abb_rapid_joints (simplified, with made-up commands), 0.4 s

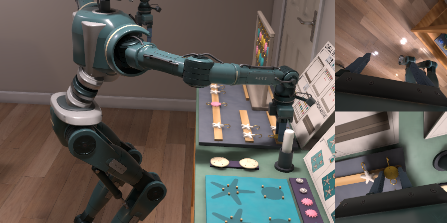R joints 102 75 -112 71 97 -80 -157, 450 -569 37, 4 1 -100, -47 -88 -2, 38. L joints -4 108 5 111 107 -84 22, 362 431 130, 0 0 -100, 0 -100 0, 110. Torso joints 276. Base. Camera -469 -1621 722, 39 82 -41, 91 -42 2
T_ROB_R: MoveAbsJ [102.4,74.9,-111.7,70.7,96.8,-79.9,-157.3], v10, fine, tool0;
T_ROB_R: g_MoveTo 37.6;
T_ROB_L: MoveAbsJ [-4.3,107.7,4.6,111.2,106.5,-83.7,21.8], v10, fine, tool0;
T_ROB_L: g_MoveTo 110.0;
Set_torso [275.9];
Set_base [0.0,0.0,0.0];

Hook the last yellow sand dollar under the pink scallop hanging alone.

T_ROB_R: MoveAbsJ [107.9,83.8,-107.8,89.8,84.8,-77.0,-145.3], v200, fine, tool0;
T_ROB_R: g_MoveTo 31.2;
T_ROB_L: MoveAbsJ [-4.4,107.7,4.6,111.2,106.5,-83.7,21.8], v10, fine, tool0;
Set_base [-0.1,-0.1,0.0];
